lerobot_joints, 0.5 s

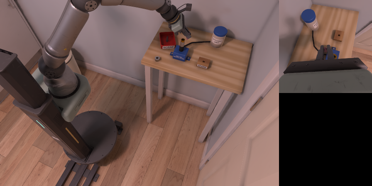R joints 60 32 22 93 -57 33 -110, 481 -510 132, 21 -59 -78, -95 -33 -1, 10. Torso joints 456. Base. Camera -360 -642 890, 48 25 -84, 40 -92 -5
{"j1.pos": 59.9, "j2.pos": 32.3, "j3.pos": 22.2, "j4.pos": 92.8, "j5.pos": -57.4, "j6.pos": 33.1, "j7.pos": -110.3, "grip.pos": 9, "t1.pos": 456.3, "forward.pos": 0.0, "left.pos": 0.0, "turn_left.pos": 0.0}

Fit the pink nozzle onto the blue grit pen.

{"j1.pos": 76.9, "j2.pos": 25.8, "j3.pos": 34.6, "j4.pos": 102.4, "j5.pos": -49.7, "j6.pos": 20.4, "j7.pos": -136.3, "grip.pos": 0, "t1.pos": 456.2, "forward.pos": 0.0, "left.pos": 0.0, "turn_left.pos": 0.0}
